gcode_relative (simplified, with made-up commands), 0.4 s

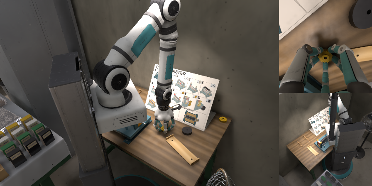R 315 91 15, 0 0 -100, -78 -63 0, 36, tips 0 -26 147, 25 -8 147, 15 21 147, -16 22 147, -25 -8 147. Base. Camera 1 -697 841, 19 81 -56, 95 -29 -9

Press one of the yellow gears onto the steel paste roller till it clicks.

G91 G1 X-0.3 Y-3.3 Z21.0 A-0.5 B1.2 C0.9 S19.2
M100 (thumb) 0.0 10.3 -5.5
M100 (index) -13.5 4.9 -8.5
M100 (middle) -9.2 -12.6 -8.6
M100 (ring) 7.3 -12.1 -8.2
M100 (little) 13.6 4.3 -8.1
